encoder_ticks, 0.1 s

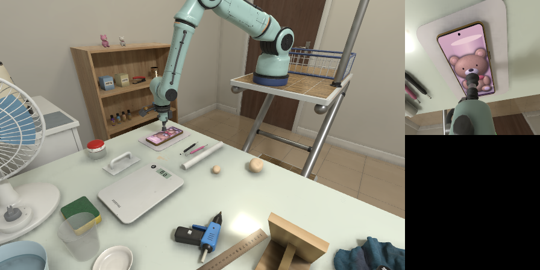R joints 22 62 1 99 -3 19 -17, 746 -325 38, 0 0 -100, -4 -100 0, 40. Camera 1268 334 471, -68 -56 -48, -64 77 2
2301,2752,2059,3169,2014,2267,1856,40

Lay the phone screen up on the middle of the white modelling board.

2302,2699,2060,3192,2017,2297,1854,40
